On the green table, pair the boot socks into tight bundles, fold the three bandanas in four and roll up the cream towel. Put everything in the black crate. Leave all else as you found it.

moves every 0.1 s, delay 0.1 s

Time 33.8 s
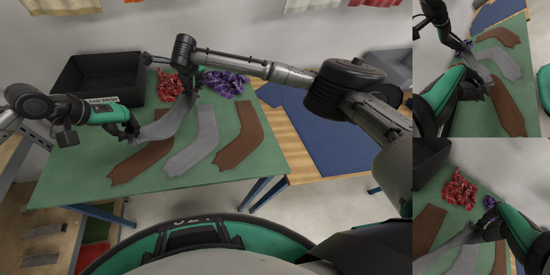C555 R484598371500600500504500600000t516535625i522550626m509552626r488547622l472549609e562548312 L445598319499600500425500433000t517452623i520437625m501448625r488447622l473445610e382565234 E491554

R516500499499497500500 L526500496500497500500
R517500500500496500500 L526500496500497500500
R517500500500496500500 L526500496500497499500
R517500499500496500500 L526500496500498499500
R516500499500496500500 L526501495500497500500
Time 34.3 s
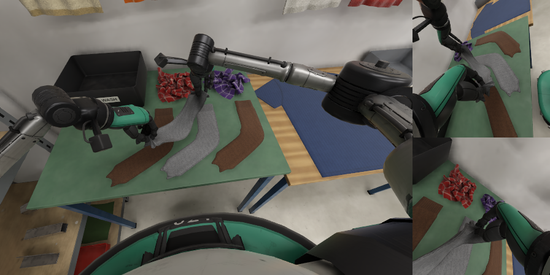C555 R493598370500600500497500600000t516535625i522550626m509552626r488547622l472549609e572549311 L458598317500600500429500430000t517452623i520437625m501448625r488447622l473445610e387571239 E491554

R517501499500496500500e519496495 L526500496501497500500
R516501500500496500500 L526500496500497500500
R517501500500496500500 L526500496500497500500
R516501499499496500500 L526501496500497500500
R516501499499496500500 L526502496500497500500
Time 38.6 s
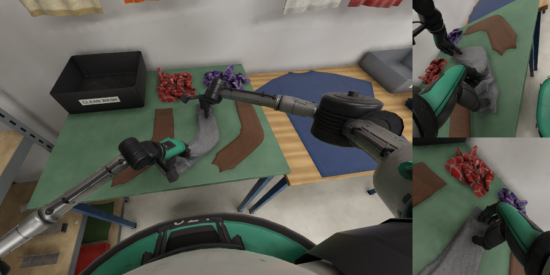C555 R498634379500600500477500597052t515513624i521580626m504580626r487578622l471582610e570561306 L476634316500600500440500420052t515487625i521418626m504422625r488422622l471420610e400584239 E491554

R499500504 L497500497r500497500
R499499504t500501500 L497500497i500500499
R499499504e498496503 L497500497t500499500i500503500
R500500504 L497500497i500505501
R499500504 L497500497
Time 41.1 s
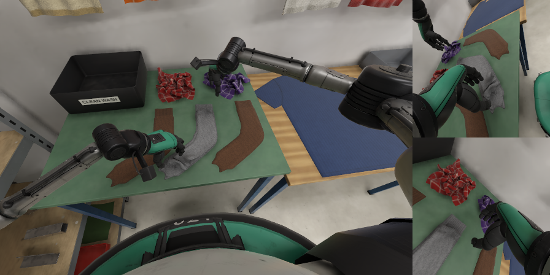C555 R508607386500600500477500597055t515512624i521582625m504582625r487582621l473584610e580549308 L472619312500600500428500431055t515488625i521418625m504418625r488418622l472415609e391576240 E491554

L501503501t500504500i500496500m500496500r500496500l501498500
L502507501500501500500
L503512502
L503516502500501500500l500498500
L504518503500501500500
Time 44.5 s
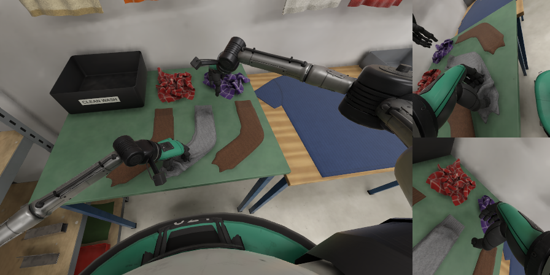C555 R508607387500600500477500597055t515512624i521582625m504582625r487582621l473584610e579549308 L475635315501600500425501434043t515482625i521424625m504424625r488427622l473423609e396581241 E491554

L499503499t500495499m500504500r500505500l500504500
Lt500496500i500504500m500504500r500505500l500504500
Li500504500m500504500r500505500l500505500
Lt499497500i500504500m500504500r500505500l500505500
Lt499496500i500504500m500504500r500505500l500505500
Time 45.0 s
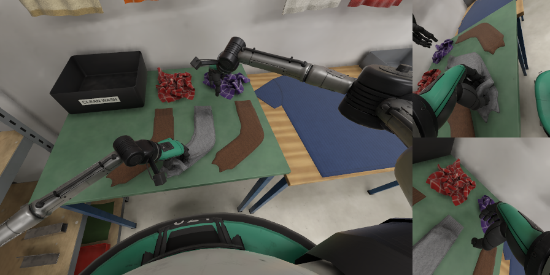C555 R508607387500600500477500597055t515512624i521582625m504582625r487582621l473584610e579549308 L475635315501600500425501434032t516477624i521429625m504430625r488435622l473430609e396581241 E491554

Lt500496500i500504500m500504500r500505500l500505500
Lt500496500i500504500m500504500r500505500l500505500
L499502499t500496500i500504500m500504500r500505500l500505500
Lt500496500i500504500m500504500r500505500l500505500
L499503499t500496500i501504500m500504500r500505500l500505500
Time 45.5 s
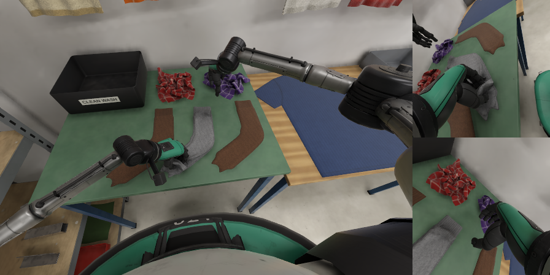C555 R508607387500600500477500597055t515512624i521582625m504582625r487582621l473584610e579549308 L475635315500600500425500434021t515471624i520435625m504436625r488442622l473438609e396581241 E491554

Lt500496500i501504500m500504500r500506500l500505500
Lt500495500i500504500m500504500r500506500l500505500
Lt500495500m500504501r500506500l500505500
Lt500495500i500504501m500504501r500505499l500506500
L499502499t500494500m500504501l500506500
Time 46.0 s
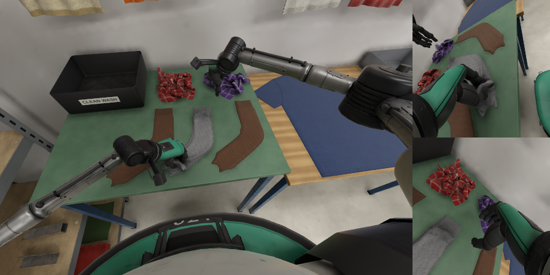C555 R508607387500600500477500597055t515512624i521582625m504582625r487582621l473584610e579549308 L475635315500600500425500434010t515466625i521440625m504441625r488451622l472446609e396581241 E491554

Lt500494500i500505500m500505500
Lt500493499i500507499m500506499r500501500
Lt500492499i500508499m500506499
Lt500495499i500506499m500506499
Lt500496499i500502499m500507499
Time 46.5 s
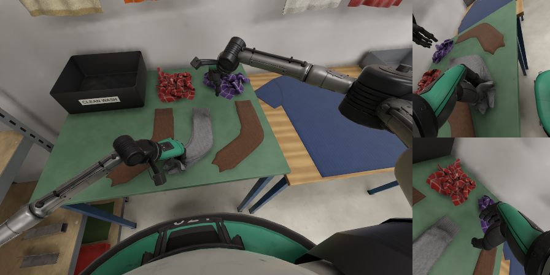C555 R508607387500600500477500597055t515512624i521582625m504582625r487582621l473584610e579549308 L475634315500600500425500434003t515463626i521445627m504446626r488453622l472451609e396581241 E491554

Lt502483495i499509497m501505498
Lt504467486i498518493m501508495
Lt506454474i498525488m501512492
L499502499t507453472i498526487
L499502500t508454473
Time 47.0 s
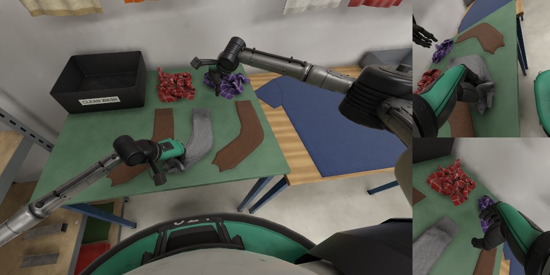C555 R508607387500600500477500597055t515512624i521582625m504582625r487582621l473584610e579549308 L475634315500600500425500434000t514461625i520446626m501448625r488453622l472451609e396581241 E491554

hold
hold
hold
L500503499
hold
hold
L500502499
hold
hold
L500503500
hold
hold
L500502499
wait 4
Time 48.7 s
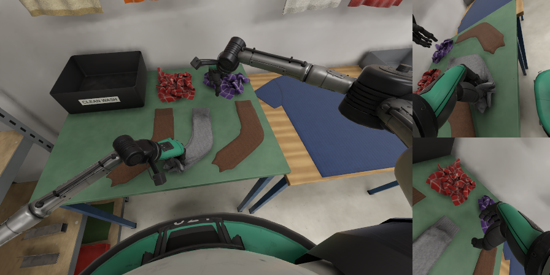C555 R508607387500600500477500597055t515512624i521582625m504582625r487582621l473584610e579549308 L475634315500600500425500434000t515461625i522446626m501448625r488453621l472451609e396581241 E491554

hold
L500503500
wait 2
L500500500498500502500
L500496500496500505500
L502492501494500507500
L503489502492500509500m504512494
L503489503491500510500
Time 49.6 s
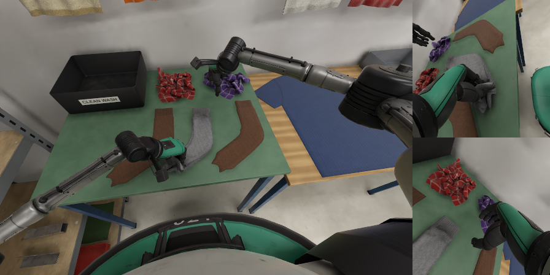C555 R508607386500600500477500597055t515512624i521582625m504582625r487582621l473584610e579549308 L475633315495600495425493434000t515460625i522446626m501448625r488453621l472451609e398581244 E491554

L503489503490500511500
L504491503490500512500m500514493
L505492504490500512500
L505494505490500512500
L506495506490500511500
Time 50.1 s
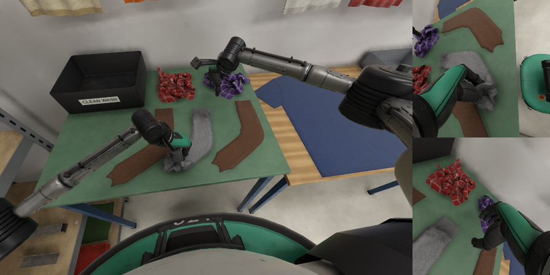C555 R508607387501600500477500597055t515512624i521582625m504582625r487582621l473584610e579549308 L476628316476595479429468437000t516460625i522446626m506448626r488453621l472451609e406582257 E491554

L507496505490500511500
L508496506490500512500
L508497507490500512500
L508499507490500511500
L508501507490500511500
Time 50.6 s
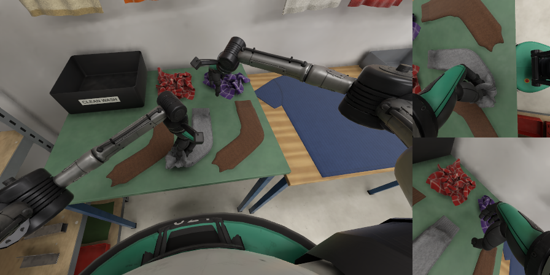C555 R508607387501600500477500597055t515512624i521582625m504582625r487582621l473584610e579549308 L479626318458583463438444445000t516460625i522446626m506448626r488453621l472451609e419579271 E491554

L509502507490500511500e528487524
L509504507490500512500e528482525
L509505508490500511500e529480524
L508506508491500510500e530482520
L507506507493500509500e530486514
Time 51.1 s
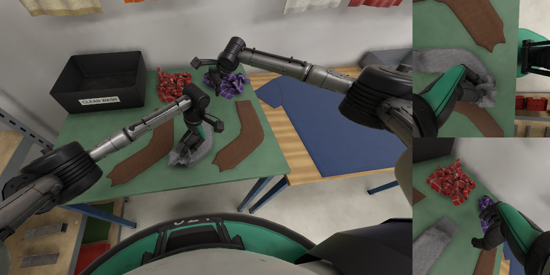C555 R508607386501600500477500597055t515512624i521582625m504582625r487582621l473584610e579549308 L482627321443564449452423458000t516460625i522446626m506448626r488453621l472451609e434572283 E491554

L506506505495500507500
L505504503496500504500
L502502501498500502500
hold
L500500500
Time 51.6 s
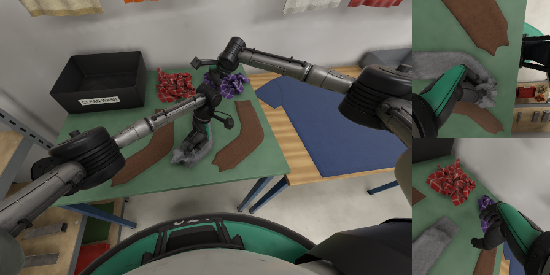C555 R508607387500600500477500597055t515512624i521582625m504582625r487582621l473584610e579549308 L485629323437553443460415465000t516460625i522446626m506448626r488453621l472451609e445568287 E491554

hold
hold
L502500501501500500500
L504500504501500499500e502495503
L507500506501501499500e505492505
L509500508502501498500e507491505
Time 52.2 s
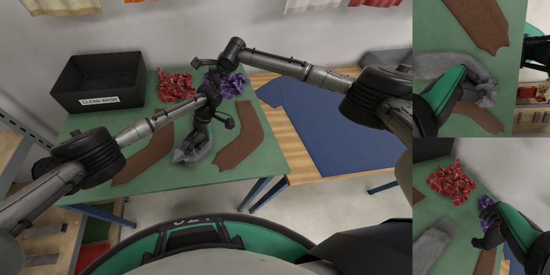C555 R508607387500600500477500597055t515512624i521582625m504582625r487582621l473584610e579549308 L486629324437553444460415465000t516460625i522446626m506448626r488453621l472451609e446567288 E491554

L509500508502500498500e508493504
L509499508502500498500e508492504
L507501505502500499500e506494503
L505500504e504495502
Le501497501
